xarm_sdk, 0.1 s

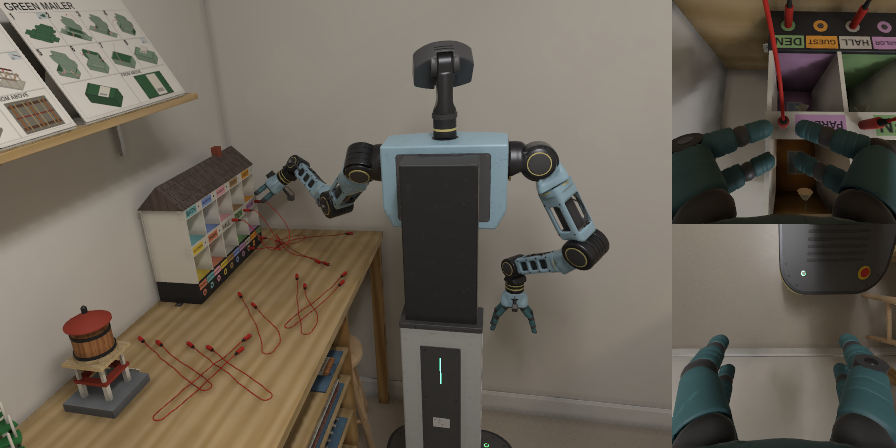R 265 -199 658, 0 0 -100, 0 100 0, 112, tips 19 -66 131, 19 66 131, -19 66 131, -19 -66 131. L 450 755 1037, -1 82 -58, -100 -1 0, 18, tips 19 17 109, 19 -17 109, -19 -16 109, -19 17 109. Base. Camera -1376 -122 1681, 89 28 -36, 27 -96 -8
right.set_servo_cartesian([264.8, -199.1, 658.3, -179.9, -0.1, -180.0])
right.set_gripper_position(850)
right.move_thumb(18.6, -65.9, 131.1)
right.move_index(18.6, 65.7, 131.2)
right.move_middle(-18.6, 65.7, 131.2)
right.move_ring(-18.6, -65.7, 131.2)
left.set_servo_cartesian([450.0, 755.0, 1036.8, 179.7, 54.8, -89.8])
left.set_gripper_position(140)
left.move_thumb(18.6, 17.2, 108.8)
left.move_index(18.6, -17.4, 108.5)
left.move_middle(-18.6, -16.5, 108.6)
left.move_ring(-18.6, 17.0, 109.2)
base.move(0.0, 0.0, 0.0)

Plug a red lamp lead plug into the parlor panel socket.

right.set_servo_cartesian([264.8, -199.3, 658.2, -179.9, -0.1, -180.0])
left.set_servo_cartesian([449.7, 726.6, 1051.6, 179.5, 51.6, -90.5])
left.set_gripper_position(142)
left.move_thumb(18.6, 16.9, 108.5)
left.move_index(18.6, -18.0, 108.5)
left.move_middle(-18.6, -16.5, 108.5)
left.move_ring(-18.6, 16.9, 109.3)
base.move(-0.1, 0.1, 0.0)
